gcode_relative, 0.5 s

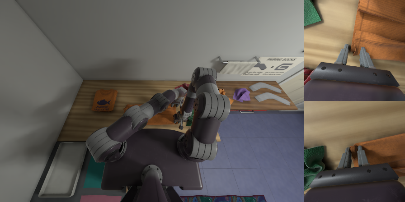R 286 -205 815, 1 5 -100, 0 100 5, 23. L 440 -204 815, 2 2 -100, -1 100 2, 36. Base. Head 0 60. Camera 8 14 1652, 50 -1 -87, 0 -100 1

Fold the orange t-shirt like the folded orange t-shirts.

T1 G91 G1 X-0.3 Y7.6 Z-0.5 A0.3 B0.1 C-0.1 S9.5
T2 G91 G1 X-0.2 Y7.1 Z-0.1 A0.0 B0.0 C0.0 S9.3
